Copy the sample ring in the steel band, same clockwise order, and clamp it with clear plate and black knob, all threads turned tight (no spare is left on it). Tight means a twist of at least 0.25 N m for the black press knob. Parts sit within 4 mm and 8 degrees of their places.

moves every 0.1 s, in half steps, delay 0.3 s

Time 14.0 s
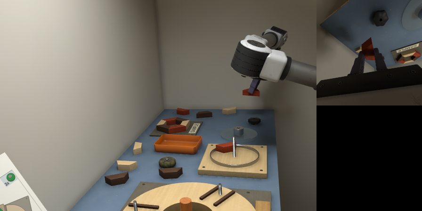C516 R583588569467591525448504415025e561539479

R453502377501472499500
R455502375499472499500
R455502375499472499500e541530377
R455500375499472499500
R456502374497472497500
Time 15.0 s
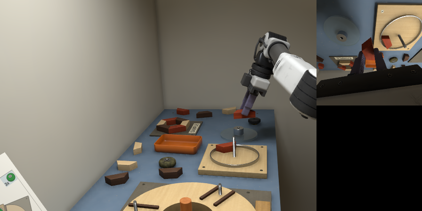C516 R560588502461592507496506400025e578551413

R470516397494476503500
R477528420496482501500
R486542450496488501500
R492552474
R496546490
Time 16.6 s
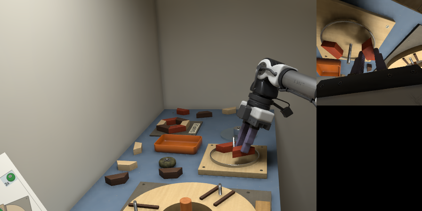C516 R550603465461592490523500403025e607559389

R498512507
R498510504
R500512500
R501512499
R501510499
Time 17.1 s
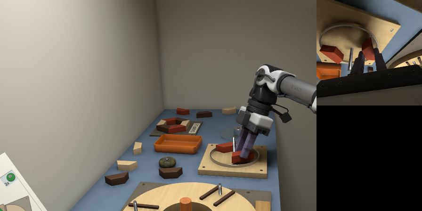C516 R550607467461592490523500403025e606561389

R500508500500500500511
hold
hold
hold
hold
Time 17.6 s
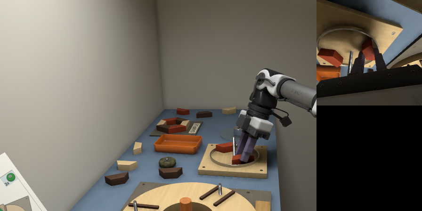C516 R550610467461592490523500403025e606562389

hold
R500478500
R500454500
R496422501501498501500
R486406508504494502505e488462511
R451428527517482503500
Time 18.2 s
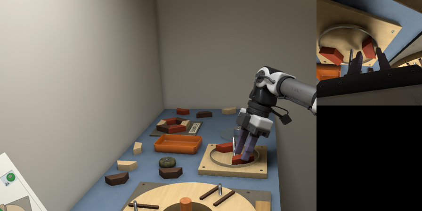C516 R550607467461592491523500403036e606561389

R416464548531468507509
R393486561539460507500
R386494565542458504514
R384498567543456499500
R384498567544456495519
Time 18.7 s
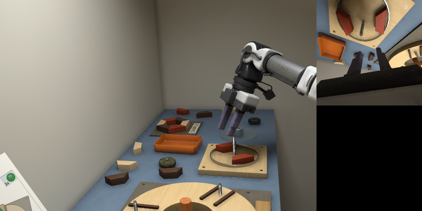C516 R537590474458591498539516409036e599555394

R386498568544458489500e431536561
R387498567544458483520e432538568
R389500568543458479500
R389500568543458473504
R389500568542458469500
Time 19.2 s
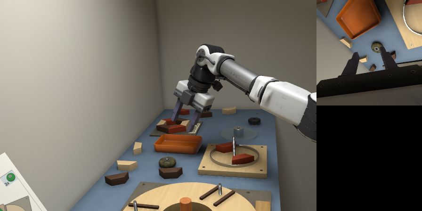C516 R506589491461590518571542444060e580562408

R394504566539460466500
R419532551528470471500
R448562532518482481500
R475568515509490492500
R491556505504496499503
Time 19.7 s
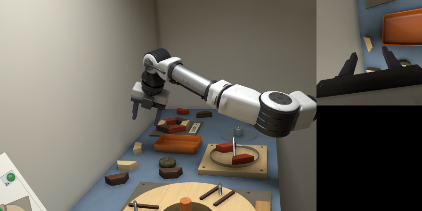C516 R478589508475588539594531490064e563566434

R499532499
hold
R500502500
hold
hold
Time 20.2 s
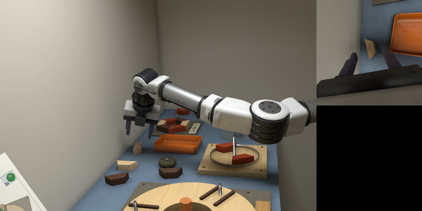C516 R473602511478587543597526497064e560573441

hold
R498508504507500490491
R495518510515502481473
R490530515524502470500
R488536517528502463475
R492540512522502471500
R497536508510502488500
